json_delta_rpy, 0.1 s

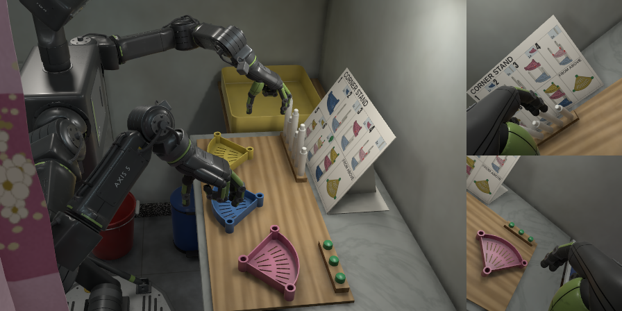R 355 -342 315, 0 0 -100, 100 0 0, 80, tips 15 -2 124, 23 92 126, 6 96 125, -10 40 67, -21 39 60. L 544 65 279, 0 0 -100, -100 0 0, 80, tips 15 2 124, 23 -92 126, 6 -95 125, -10 -40 67, -21 -39 59. Base. Camera 300 -1072 957, 11 80 -59, 99 -12 2

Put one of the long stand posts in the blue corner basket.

{"right": {"grip": 0.62, "thumb": {"thumb_x": 0.1, "thumb_y": 4.1, "thumb_z": 0.2}, "index": {"index_x": 0.0, "index_y": -5.5, "index_z": 0.0}, "middle": {"middle_x": 0.0, "middle_y": -4.7, "middle_z": 0.0}}, "left": {"position": {"x": 11.5, "y": 6.2, "z": -4.0}, "grip": 0.62, "thumb": {"thumb_x": 0.1, "thumb_y": -4.1, "thumb_z": 0.2}, "index": {"index_x": 0.0, "index_y": 5.5, "index_z": 0.0}, "middle": {"middle_x": 0.0, "middle_y": 4.8, "middle_z": 0.0}}}
